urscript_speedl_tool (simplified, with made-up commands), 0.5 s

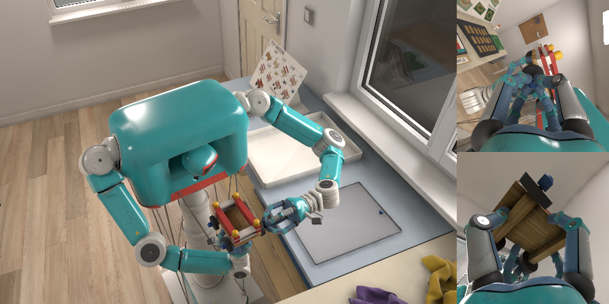R -32 840 591, 0 -100 0, 48 0 -88, 93, tips 0 -53 123, 39 0 123, 0 53 123, -42 0 123. L 57 836 592, -88 0 -48, 19 -92 -34, 8, tips 0 11 122, 11 0 122, 0 -11 122, -11 0 122. Base. Camera 1203, -4 68 73, 100 6 0

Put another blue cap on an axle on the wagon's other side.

right: speedl(in_tool([0.000, 0.000, 0.000, 0.00, 0.00, 0.00]), a=5)
right: rq_move(96)
right: set_thumb([0.000, 0.000, 0.000])
right: set_index([0.000, 0.000, 0.000])
right: set_middle([0.000, 0.000, 0.000])
right: set_ring([0.000, 0.000, 0.002])
left: speedl(in_tool([0.000, 0.000, 0.015, 0.00, 0.00, 0.00]), a=5)
left: rq_move(255)
left: set_thumb([0.000, 0.002, 0.001])
left: set_index([0.004, 0.000, 0.004])
left: set_middle([0.000, -0.004, 0.004])
left: set_ring([-0.004, 0.000, 0.002])
set_base([0.000, 0.000, 0.000])
